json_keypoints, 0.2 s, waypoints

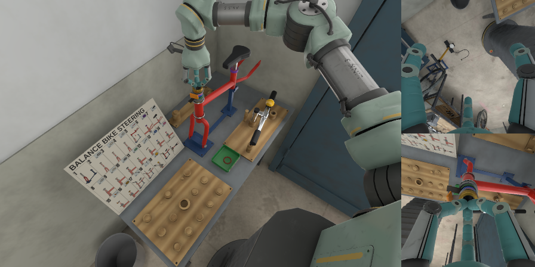R 589 -403 392, 0 0 -100, -36 -93 0, 0, tips 0 -10 143, 7 3 142, -6 3 142. L 409 349 594, 0 0 -100, 0 -100 0, 142, tips 0 82 147, 71 -41 147, -71 -41 147. Base. Camera 246 47 897, 34 -45 -82, -82 -57 -3
{"right": {"points": [588.9, -402.8, 512.1, 592.3, -393.4, 392.1, 585.0, -412.0, 392.1], "thumb": [0.0, -9.6, 143.0], "index": [6.6, 3.3, 141.5], "middle": [-5.9, 2.9, 142.0]}, "left": {"points": [408.7, 349.1, 713.7, 408.5, 268.1, 593.7, 408.5, 430.2, 593.7], "thumb": [0.0, 82.0, 146.6], "index": [71.1, -41.0, 146.5], "middle": [-71.1, -41.0, 146.5]}, "base": [0.0, 0.0, 0.000]}

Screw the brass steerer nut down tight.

{"right": {"points": [588.4, -401.8, 512.5, 581.1, -390.0, 392.5, 595.1, -413.9, 392.5], "thumb": [0.0, -11.2, 145.0], "index": [8.7, 4.9, 143.7], "middle": [-6.8, 4.3, 144.0]}, "left": {"points": [408.3, 349.8, 713.6, 408.2, 268.8, 593.6, 408.2, 430.9, 593.6]}, "base": [0.2, 0.2, 0.000]}
